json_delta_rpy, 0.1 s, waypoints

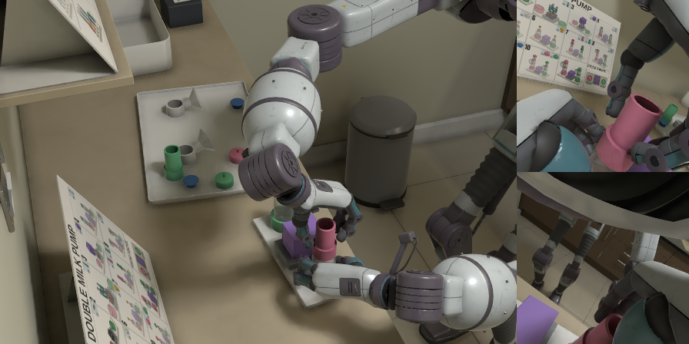R 725 161 149, -4 -1 -100, -99 12 4, 44, tips 21 26 153, 34 90 154, 9 90 155. L 723 167 74, -29 -80 -53, -94 34 -1, 41, tips 21 -27 153, 34 -89 155, 8 -89 154. Base. Camera 1371 1058 1213, -38 -67 -64, -87 50 -1

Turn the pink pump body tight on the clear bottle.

{"right": {"position": {"x": -0.9, "y": 0.4, "z": 1.1}, "rotation": {"roll": -1.5, "pitch": -0.1, "yaw": 13.9}, "grip": 0.38, "thumb": {"thumb_x": -0.1, "thumb_y": 0.1, "thumb_z": 0.0}}, "left": {"position": {"x": 0.2, "y": 0.0, "z": -0.2}, "rotation": {"roll": 0.0, "pitch": -0.2, "yaw": -0.1}, "grip": 0.22, "thumb": {"thumb_x": 2.4, "thumb_y": -32.9, "thumb_z": -9.9}, "index": {"index_x": -1.9, "index_y": 17.3, "index_z": -4.3}, "middle": {"middle_x": -0.5, "middle_y": 16.8, "middle_z": -5.4}}, "base": {"forward": 0.2, "left": 0.0, "turn_left": 0.0}}
